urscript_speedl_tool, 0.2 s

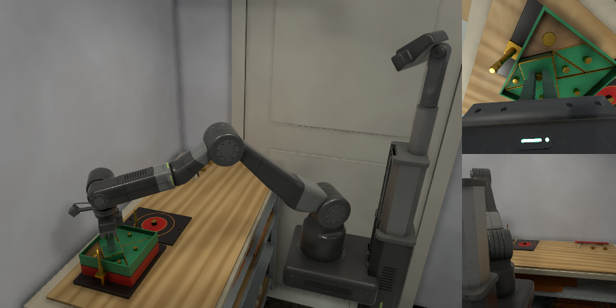R -370 770 947, 0 100 0, -32 0 95, 12. Base. Camera 896, 0 43 90, 100 0 0

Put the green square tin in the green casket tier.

speedl(in_tool([0.000, 0.001, 0.024, 0.00, 0.00, 0.00]), a=5)
rq_move(255)
set_base([0.000, 0.000, 0.00])
